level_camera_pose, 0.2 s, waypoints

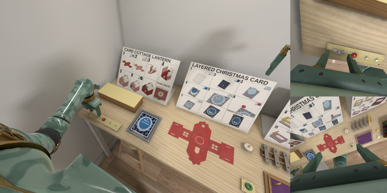R 462 241 315, 0 100 0, 79 0 -62, 110. L -303 614 467, -1 100 0, 87 0 -49, 54. Base. Head 29 46. Camera 659, 0 72 70, 100 0 0
R615560329500600500579500438110 L424654367499600500587500451054 B500500500 E500500

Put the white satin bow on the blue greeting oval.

L425658367499600500587500451054
